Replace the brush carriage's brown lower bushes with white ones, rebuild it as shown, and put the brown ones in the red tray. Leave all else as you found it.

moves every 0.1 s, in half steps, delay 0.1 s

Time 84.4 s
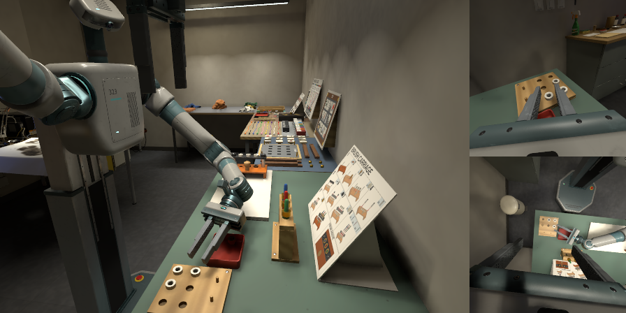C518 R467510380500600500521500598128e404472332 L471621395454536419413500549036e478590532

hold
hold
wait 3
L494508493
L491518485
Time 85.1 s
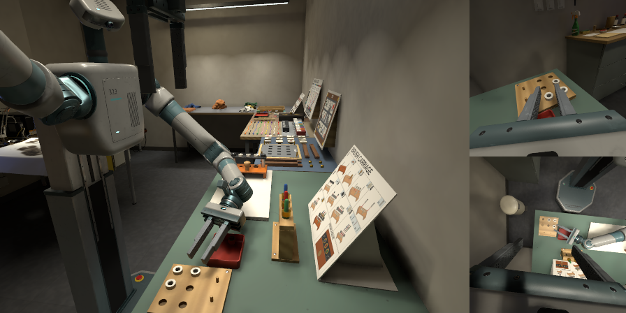C518 R467510380500600500521500598128e404472332 L471621395454536419413500549036e478590532

L487528479
L487530479
L489530485
L492526493
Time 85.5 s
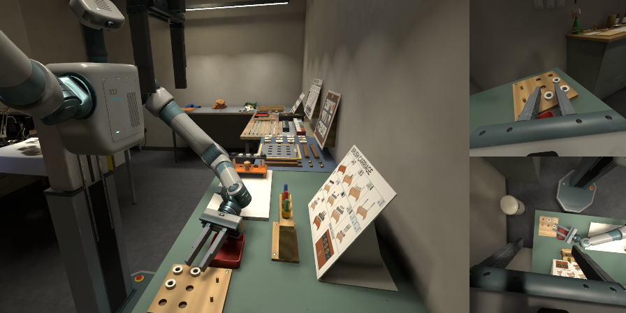C518 R467511380500600500521500598128e404472332 L470626392454536419413500549036e476592528

hold
hold
hold
L499500502
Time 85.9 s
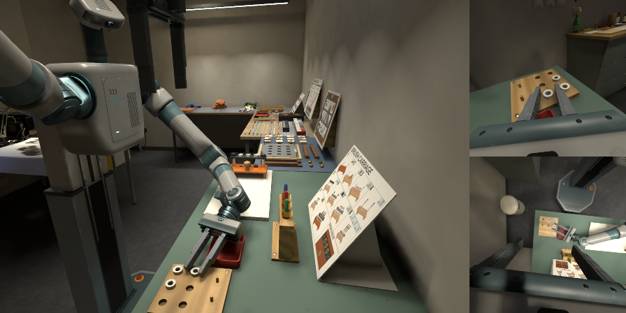C518 R467510380500600500521500598128e404472332 L469628391454536419413500549036e474593527

L499500502500500500464
hold
hold
hold
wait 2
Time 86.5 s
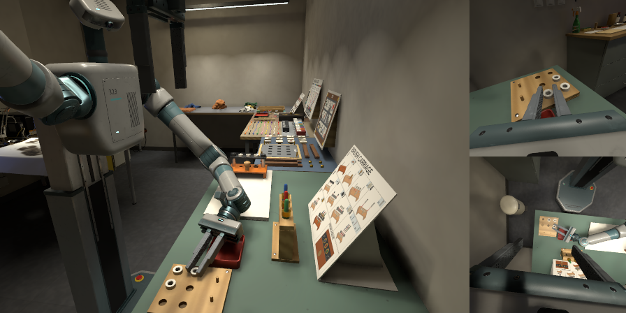C518 R467510380500600500521500598128e404472332 L469629391454536419413500549024e474594527

L499476502
L498454506
L502428520e538468528
L504416543
L513412574501500498500
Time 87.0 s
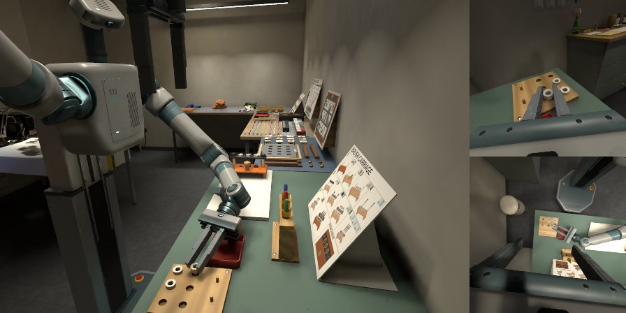C518 R467511380500600500521500598128e404472332 L469624392454536419413500549024e476592528

L516416599
L520418616503502499500
L520420625
L523424630502502501500
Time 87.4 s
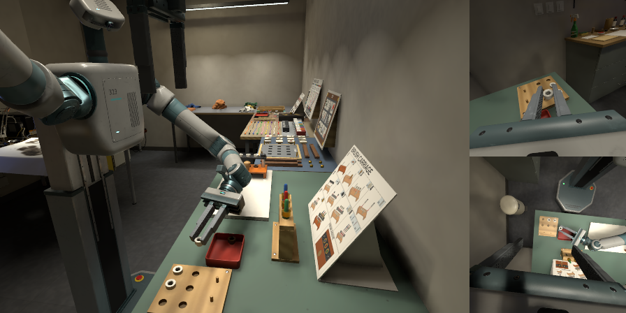C518 R467510380500600500521500598128e404472332 L472611405455537419412500548024e484585543

L521432634502500501500
L524438637e506458628
L525446640501498498500
L526456642500498500500
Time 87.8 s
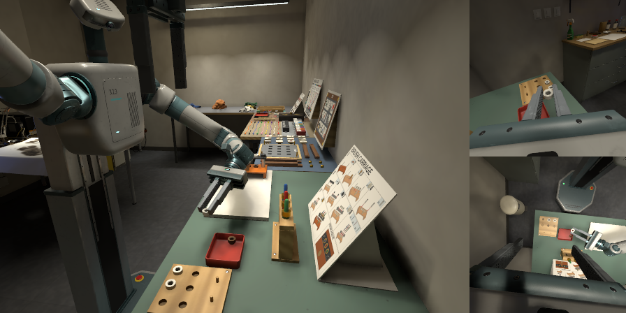C518 R467510380500600500521500598128e403473332 L475600425456539419412500548024e486579563

L526466644500496500500
L525478646500494500500
L527486647500494500500
L528492648500492500500
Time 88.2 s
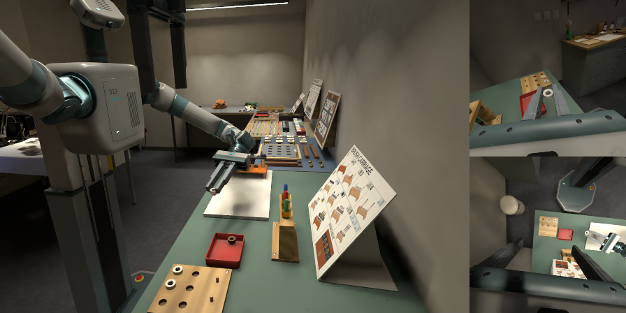C518 R467510380500600500521500598128e403473332 L480594448458539418411500546024e483573584

L528496648499492502500
L528498648500492500500
L528498648500492500500
L527498647500492500500
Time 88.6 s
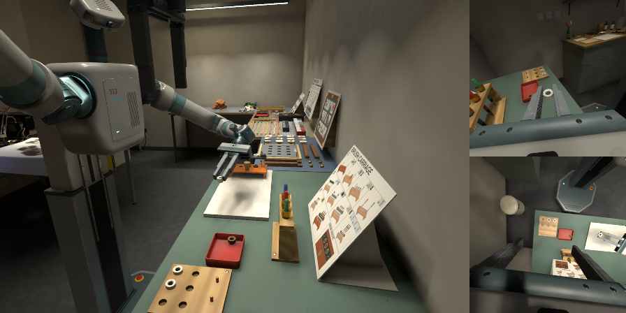C518 R467510380500600500521500598128e403473332 L484593471462539416409500541024e473568604

L527498645500492500500
L527498645500492500500
L529498646500492500500e436442582
L529498646500492500500
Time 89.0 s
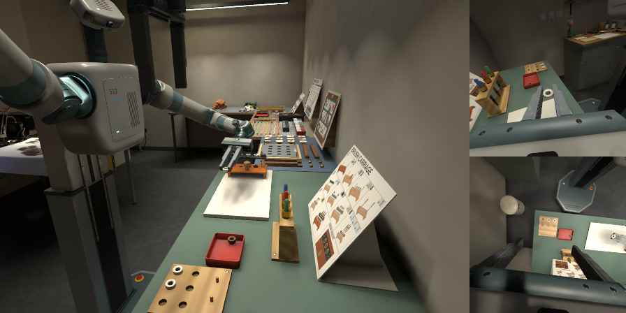C518 R467510380500600500521500598128e403473332 L489593494466539414407500537024e461562620

L529498646500492500500
L527500645500490500500
L527498645500492500500
L527498645500492500500
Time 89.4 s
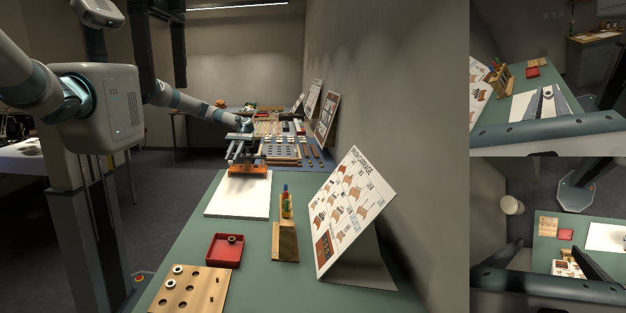C518 R467510380500600500521500598128e403473332 L494593517471539413405500532024e451552632

L529498646500492500500
L529498646500490500500
L527498645500490500500
L527498645500492500500
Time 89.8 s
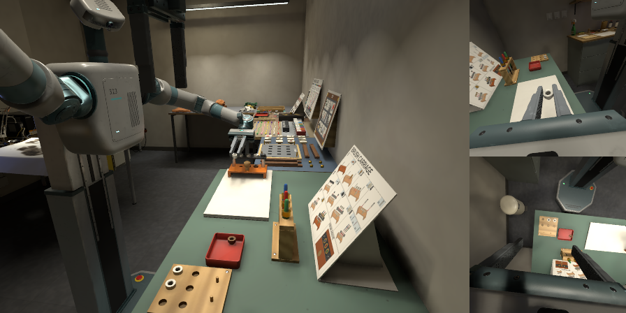C518 R467510380500600500521500598128e403473332 L498593540475539411404500527024e443543639

L527498645502492501500
L527498645502492501500
L527500645500492500500
L527506641500492500500
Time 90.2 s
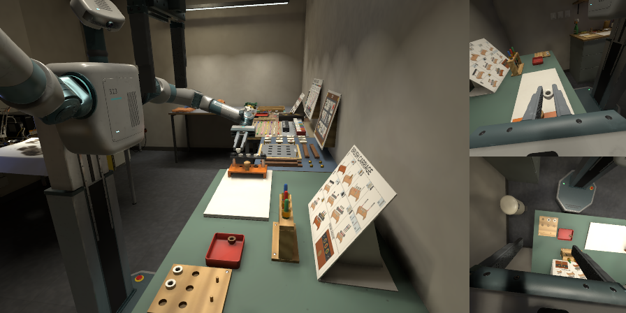C518 R467510380500600500521500598128e404473332 L502593560479539410403500523024e439537642

L524518631500492500500
L519546603499492502500e519532486
L512574572497494501500e529554477
L505596535
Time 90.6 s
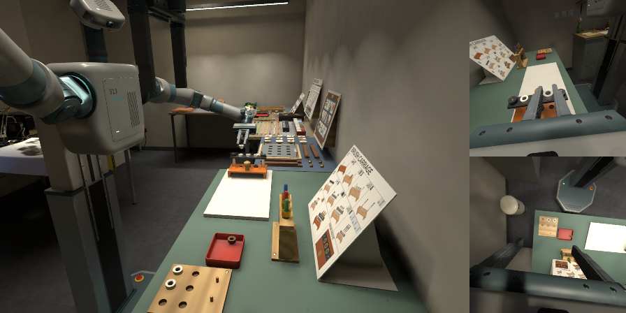C518 R467510381500600500521500598128e404473332 L507595585484539409402500518024e439538642

L501602509497500501500
L498588495497500501500
L496566490
L497538492
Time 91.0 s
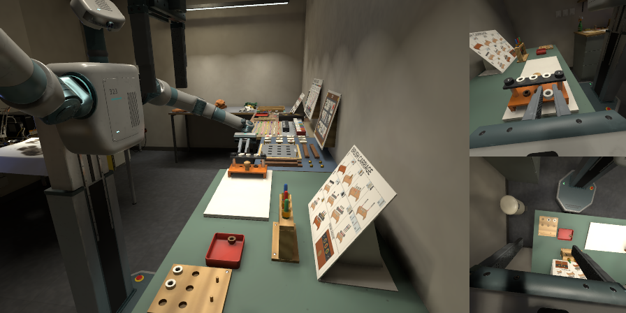C518 R467510381500600500521500598128e404473332 L508610589485536408401500517024e443548637

L496518494
hold
hold
hold
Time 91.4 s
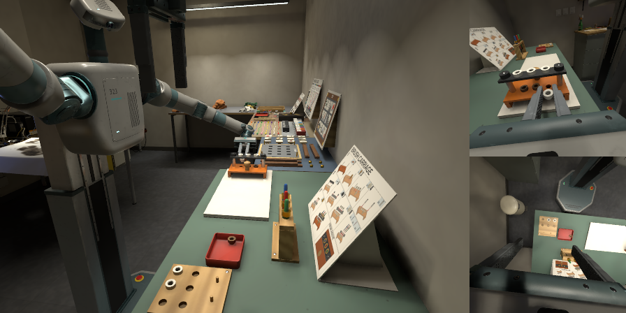C518 R467510381500600500521500598128e404473332 L508615588485536408401500516024e444551636

hold
L498498499
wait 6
L497498497
hold
hold
hold
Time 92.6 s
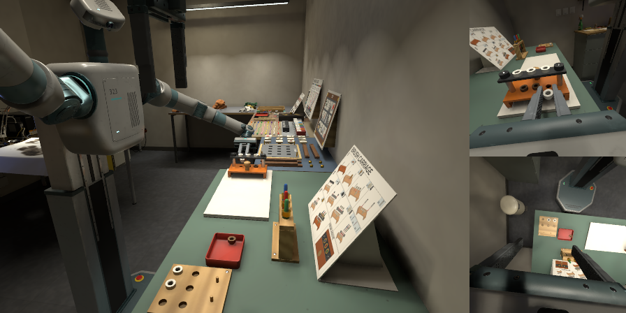C518 R467510381500600500521500598128e404473332 L508615588485536408401500516024e444552636

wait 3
L494498483
L490500466
L488502454
L487502452498500499500
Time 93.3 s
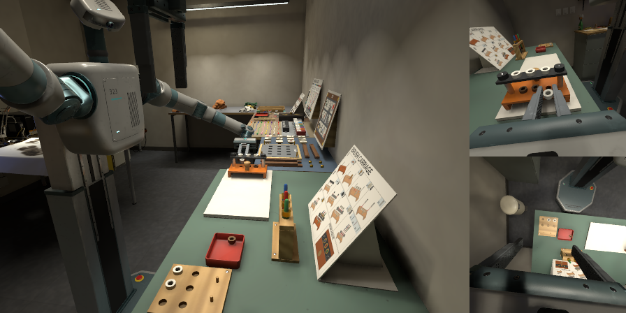C518 R467510381500600500521500598128e404473332 L507616585484536408401500517024e443551636

L490500455
L491498459
L491498464
L491498468
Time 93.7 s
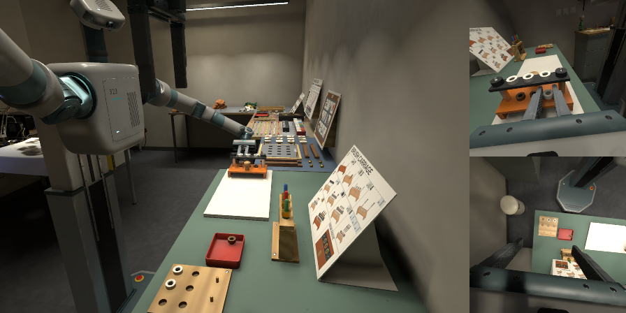C518 R467510380500600500521500598128e404473332 L506616578485535408401500516024e442551637

L494498478
hold
L498502495
L499506497
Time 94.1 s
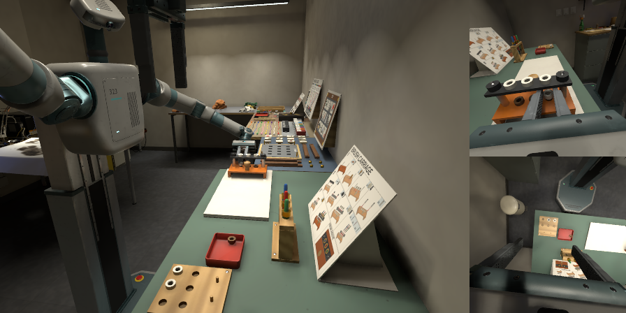C518 R467510380500600500521500598128e404473332 L505616575485535408401500516024e441551637

L499508497
L498508499
hold
L496502498
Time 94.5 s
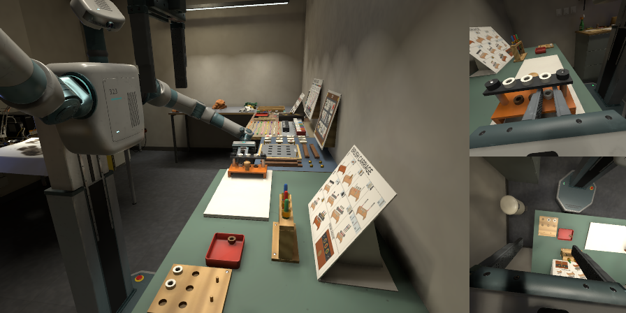C518 R467510381500600500521500598128e404473332 L505618575485535408401500516024e441552637

hold
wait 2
L498502499
L498504499
hold
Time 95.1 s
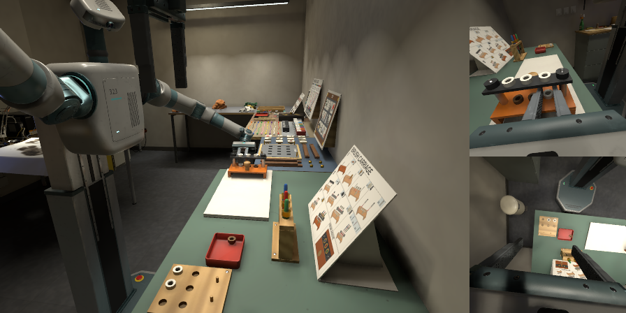C518 R467510381500600500521500598128e404473332 L505618575485535408401500516024e441552637

L498502499500500500510
L498500499500500500504
hold
hold
